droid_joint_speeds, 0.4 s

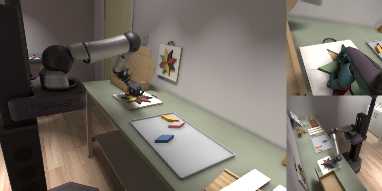R joints -5 77 51 82 70 -75 -33, 602 258 14, 21 12 -97, 66 -75 5, 23, tips 16 21 107, 17 72 108, 6 45 62, -10 43 56, -22 42 51. Torso joints 716. Base. Camera -48 -748 465, 54 76 -35, 83 -55 8

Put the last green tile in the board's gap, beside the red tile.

[-0.01, 0.01, 0.00, 0.00, 0.00, 0.00, 0.00, 0.74, -0.003, -0.034, 0.008, -0.004, 0.035, 0.011, 0.000, 0.000, 0.000, 0.000, 0.000, 0.000, 0.000, 0.000, 0.000, 0.000, 0.000, 0.000, 0.000]
